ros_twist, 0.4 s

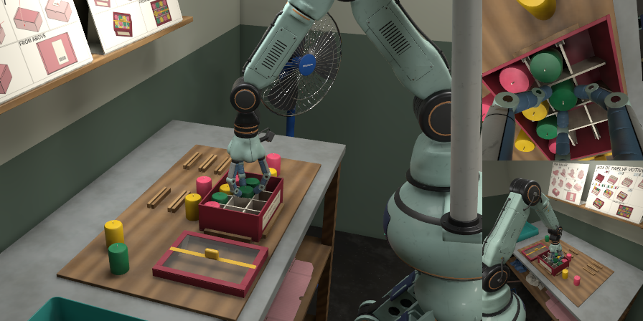R 413 95 79, 0 0 -100, -60 80 0, 37, tips 0 -25 146, 23 13 146, -23 14 146. Base. Camera -13 1304 776, 31 -85 -44, -94 -34 0

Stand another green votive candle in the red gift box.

twist: {linear: {x: 0.000, y: 0.000, z: 0.000}, angular: {x: 0.00, y: 0.00, z: 0.00}}
gripper: {position: 0.042}
thumb: {thumb_x: 0.000, thumb_y: -0.016, thumb_z: 0.003}
index: {index_x: 0.015, index_y: 0.008, index_z: 0.003}
middle: {middle_x: -0.016, middle_y: 0.008, middle_z: 0.003}
cmd_vel: {linear: {x: 0.000, y: 0.000}, angular: {z: 0.000}}
